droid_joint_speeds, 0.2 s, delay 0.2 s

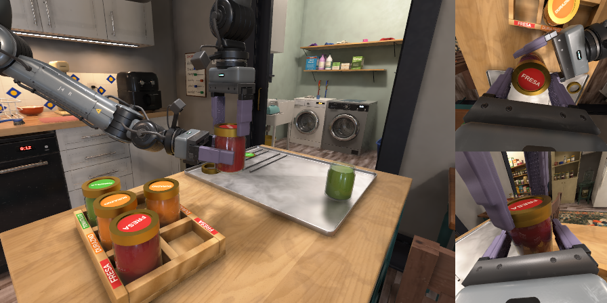R joints 9 6 -78 64 32 15 -156, 383 165 173, 70 71 -9, 71 -70 0, 83. L joints 85 30 -124 108 -56 -14 -97, 379 159 228, 0 0 -100, -99 -15 0, 72. Torso joints 724. Base. Camera 809 -110 330, -81 50 -30, 52 86 1

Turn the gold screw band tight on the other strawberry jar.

[0.00, 0.02, -0.01, 0.02, 0.00, 0.00, 0.00, 0.00, 0.00, -0.01, 0.00, 0.00, 0.00, 0.00, 0.00, 0.37, 0.000, 0.000, 0.000, 0.00]
